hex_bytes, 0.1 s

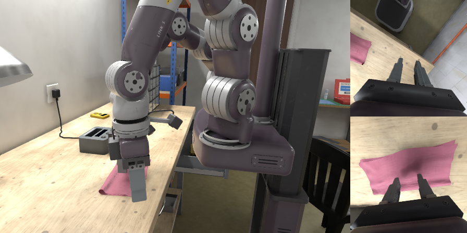R -151 373 718, 1 100 1, -5 1 -100, 46. L -65 278 433, 8 100 2, 23 0 -97, 32. Base. Camera 562, 1 27 96, 100 -4 0

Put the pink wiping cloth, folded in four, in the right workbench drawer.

7FA805849800800800825800800800800800800A92800800800
